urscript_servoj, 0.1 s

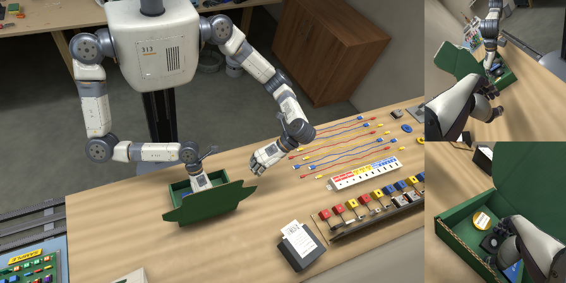R joints 31 12 -67 95 2 -76 59, 484 49 20, 0 0 -100, 98 19 0, 63, tips 15 8 124, 22 85 126, 4 86 126, -12 85 122, -27 87 109. L joints 31 46 -24 94 88 -91 -65, 491 262 157, 0 0 -100, 1 100 0, 23, tips 15 -28 124, 21 -65 125, 4 -66 125, -13 -66 122, -27 -69 110. Torso joints 758. Base. Camera 874 -139 1002, -52 26 -81, 35 93 7
servoj([0.5479, 0.2092, -1.1758, 1.6620, 0.0420, -1.3281, 1.0260]) # right
rq_move(88) # right
set_thumb([0.015, 0.008, 0.124]) # right
set_index([0.022, 0.085, 0.126]) # right
set_middle([0.004, 0.086, 0.126]) # right
set_ring([-0.012, 0.085, 0.122]) # right
set_little([-0.027, 0.087, 0.109]) # right
servoj([0.5420, 0.7983, -0.4268, 1.6491, 1.5295, -1.5800, -1.1278]) # left
rq_move(194) # left
set_thumb([0.015, -0.028, 0.124]) # left
set_index([0.021, -0.065, 0.125]) # left
set_middle([0.004, -0.066, 0.125]) # left
set_ring([-0.013, -0.066, 0.122]) # left
set_little([-0.027, -0.069, 0.110]) # left
set_torso([0.758])
set_base([0.000, 0.000, 0.0000])

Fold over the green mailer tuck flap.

servoj([0.5503, 0.2093, -1.1737, 1.6689, 0.0448, -1.3360, 1.0239]) # right
rq_move(87) # right
set_ring([-0.012, 0.086, 0.122]) # right
rq_move(193) # left
set_thumb([0.015, -0.027, 0.124]) # left
set_middle([0.004, -0.066, 0.126]) # left
set_base([0.000, 0.000, 0.0002])
